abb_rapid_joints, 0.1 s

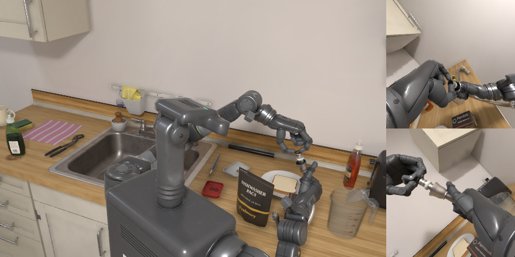R joints 16 7 -18 119 -10 -21 91, 525 -63 231, 62 78 11, 67 -59 44, 0, tips 64 96 78, 23 43 57, 5 42 52, -12 41 47, -28 39 50. L joints 87 20 -51 91 91 -65 4, 474 -70 327, 4 -44 -90, -38 82 -43, 3, tips 17 -34 106, 18 -61 107, 7 -43 71, -10 -41 63, -21 -39 57. Torso joints 315. Base. Camera -418 -475 865, 64 62 -45, 70 -71 2
T_ROB_R: MoveAbsJ [15.6,6.8,-18.1,119.1,-9.8,-20.6,91.3], vmax, fine, tool0;
T_ROB_R: g_MoveTo 0.0;
T_ROB_R: Set_thumb [64.1,96.4,78.4];
T_ROB_R: Set_index [22.8,42.7,57.2];
T_ROB_R: Set_middle [5.5,42.5,51.9];
T_ROB_R: Set_ring [-12.1,41.5,46.5];
T_ROB_R: Set_little [-28.3,38.8,50.0];
T_ROB_L: MoveAbsJ [86.9,20.4,-50.7,91.3,90.7,-65.1,4.0], vmax, fine, tool0;
T_ROB_L: g_MoveTo 2.7;
T_ROB_L: Set_thumb [17.5,-34.2,105.9];
T_ROB_L: Set_index [18.1,-60.7,107.3];
T_ROB_L: Set_middle [6.7,-43.1,70.9];
T_ROB_L: Set_ring [-10.0,-40.9,62.9];
T_ROB_L: Set_little [-21.1,-39.3,57.0];
Set_torso [314.6];
Set_base [0.0,0.0,0.0];

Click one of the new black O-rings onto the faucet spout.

T_ROB_R: MoveAbsJ [15.8,7.0,-18.3,119.3,-9.7,-21.2,91.3], vmax, fine, tool0;
T_ROB_R: Set_thumb [64.5,95.4,79.5];
T_ROB_R: Set_index [22.9,44.9,55.8];
T_ROB_R: Set_middle [5.2,45.5,52.2];
T_ROB_R: Set_ring [-12.1,43.4,45.7];
T_ROB_R: Set_little [-28.7,40.2,49.3];
T_ROB_L: MoveAbsJ [86.8,20.4,-50.8,91.4,90.6,-65.0,4.0], vmax, fine, tool0;
T_ROB_L: g_MoveTo 1.9;
T_ROB_L: Set_thumb [17.5,-35.0,105.5];
T_ROB_L: Set_index [18.0,-60.5,107.6];
T_ROB_L: Set_middle [6.6,-43.2,70.8];
T_ROB_L: Set_ring [-10.1,-41.1,62.6];
T_ROB_L: Set_little [-21.5,-39.2,56.9];
Set_base [0.1,0.0,0.0];
